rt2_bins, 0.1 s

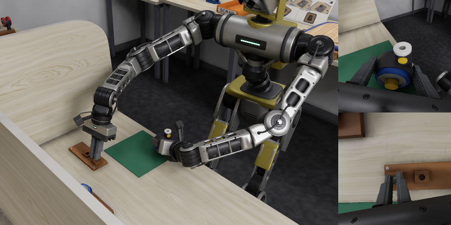R 630 -281 43, 31 0 -95, 0 -100 0, 9. L 430 -142 40, -42 -82 -38, -76 55 -34, 68. Camera 1272 494 835, -68 -50 -53, -60 80 2

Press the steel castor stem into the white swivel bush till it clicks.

0 128 128 129 128 128 128 255 128 128 128 128 128 128 125
